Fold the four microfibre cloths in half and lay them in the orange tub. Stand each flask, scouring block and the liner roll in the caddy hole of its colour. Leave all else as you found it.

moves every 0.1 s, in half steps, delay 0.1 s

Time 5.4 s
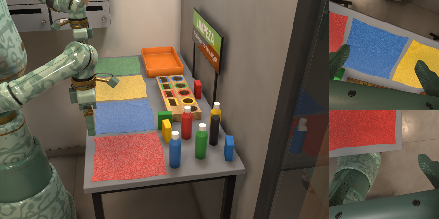C532 R447645453500600500528500404110e382612428 L425629541500600500473500596110e390586602

hold
R500500504500498500500 L501500502500504500500
R502498513500494500495 L504502504500508500495
R504498522502488499500 L508504507501514502500
R508500530502482499495 L512506510501520502495
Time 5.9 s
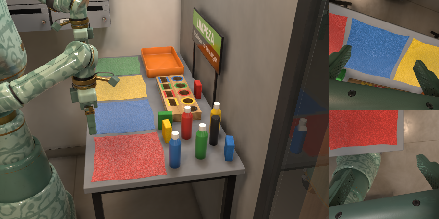C532 R447645455500600500531500405105e383612429 L426630542500600500477499597105e389586602

R509500536502476499500 L515508513501526502500
R510498542501472497496 L518510513501530502496
R510500547501472497500 L519510515501532502500
R511500548502472499495 L519510515503532501495
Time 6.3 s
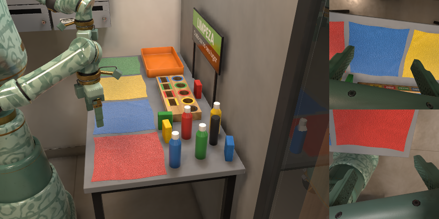C532 R449645463501600501549501413096e386612432 L430632544498600501498499600096e389587602

R511498548502472499500e525496514 L520512517504532503500e497508490
R511498548504472498496e525496514 L521512516502532504496
R511498548504472498500 L521510514501532502500
R511500548502472499495 L519510515501534502495
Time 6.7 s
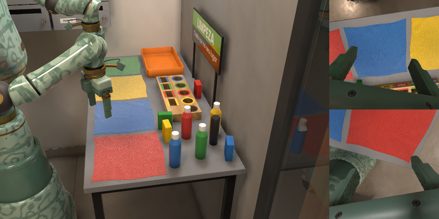C532 R452646474501600503566502425087e392611435 L434635548496600503523498597087e389588600

R510498547502472499500 L520510517503532501500
R510498547504472498496e515502535 L520510517503532501496
R510498547504472498500e512502538 L519510515501532502500
R508500547502472499495 L519510515501532502495
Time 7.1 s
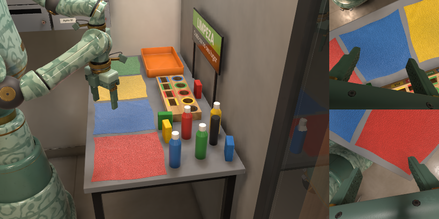C532 R454646484501600505581502441078e396611442 L439637551496600506547497588078e389589598

R510500547501472497500 L520510517503532501500
R511500548501470497496e512500538 L521510516503534501496
R510498547502472499500e512500541 L521510514501534502500
R510498547502472499495e512496538 L519510515501532502495
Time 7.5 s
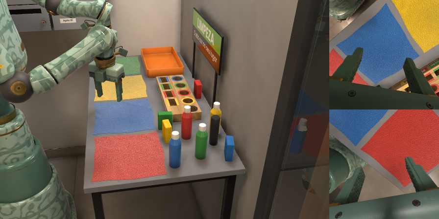C532 R457646495501600506592502461069e400611450 L444640555496600508568497573069e390589596

R510498547504472498500e512494537 L520510517503532501500
R511498548504472498496e511494539 L521510516503532501496
R508500547502472499500e508494543 L521510514501532502500
R510498547501472497495e506494548 L519510515502534504495
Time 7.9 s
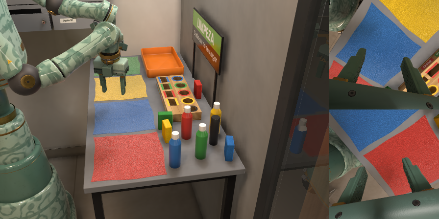C532 R459646505500600508598502482060e403609458 L448642558496599510584498554060e391588595

R510498547501472497500e508492543 L519510515502532504500
R510498547502472499497e510490542 L520510517503532501497
R509498545502474499500e505490542 L521508514502530499500
R507498541504476498500e501490542 L517508512501528502500
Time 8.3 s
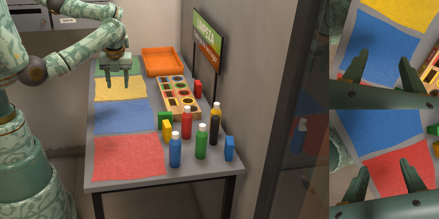C532 R461646516498600509600501503052e405607468 L453645562497599513595499532052e393587593

R506498530502482499500e499490534 L512506510501522502500
R504498521501486497500e502492521 L508504507500516500500
R502500513501492497500 L504502504500508500500
R500500504500498500497 L503500501502502499497
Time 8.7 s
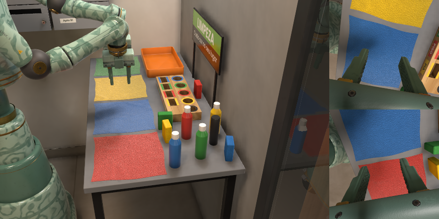C532 R463646522498599510599500516052e406605476 L456646564497599513599500517052e394586592

R500498500500500500497 L500500500502500499497
R499498498 L500500500500500500500
hold
hold
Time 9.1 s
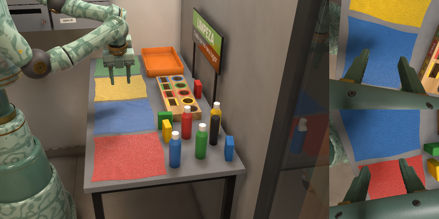C532 R463646522498599510599500517049e406605476 L456646564498599514599500517049e394586592

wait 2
R500500500
R500506500e502508499 L497506499e497512499
R498518501e502520499 L497518499e497524499
R500530500e502532499 L500530500e500536500
R500540500e502540499 L500540500e501542502
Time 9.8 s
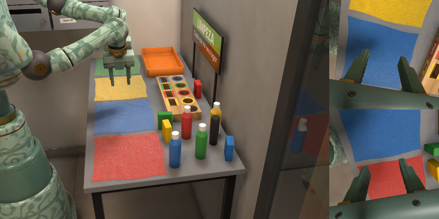C532 R463648522498599510599500517049e406607476 L456648564498599514599500517049e394588592

R500548500e498544501 L499550498e500548500
R499548498e499544503 L500548500e500548500
R497544499e499544503 L500544500e501544502
R498538501500500500500e502542499 L500538500e503542505
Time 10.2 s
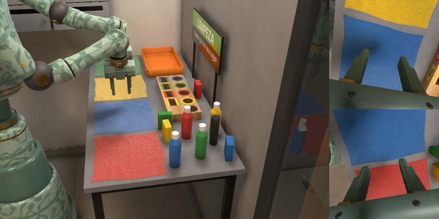C532 R463658522498599510599500517049e406616476 L456659564497599514599500517049e394598591

R500538500e504542498 L500536500e503542505
R500540500e504542498 L500538500e502544504
R497538499e504544498 L498538501e503544505
R497538499e504544498 L498538501e503544505
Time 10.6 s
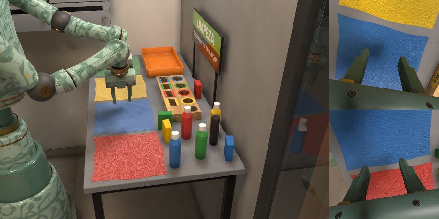C532 R463666522498599510599500517049e406626476 L456666564498599514599500517049e395608592

R500540500e504544498 L500540500e503544505
R500540500e504544500 L500540500e504544504
R500540500e504544498 L500540500e503544505
R500538500e504544498 L499538498e504544507
